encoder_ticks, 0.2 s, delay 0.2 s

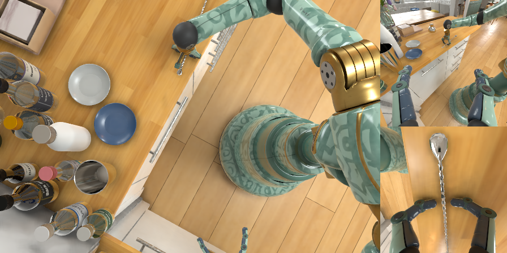R joints 4 60 -12 93 -121 83 -135, 309 -385 907, 0 0 -100, 80 -60 0, 17, tips 0 -14 84, 0 14 84. L joints 41 42 -19 106 -66 82 -139, 366 93 1178, -6 -92 -38, -100 7 -2, 83, tips 0 50 96, 0 -49 97. Torso joints 496. Camera 381 -98 1950, -2 -7 -100, -96 28 0
2089,2727,1917,3109,668,2997,517,17,0,-14,84,0,14,84,2509,2527,1827,3259,1295,2983,462,83,0,50,96,0,-49,97,496

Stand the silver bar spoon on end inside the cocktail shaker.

2094,2720,1910,3099,663,2992,512,9,0,-10,85,0,10,85,2510,2527,1826,3257,1294,2983,462,83,0,50,96,0,-49,97,496
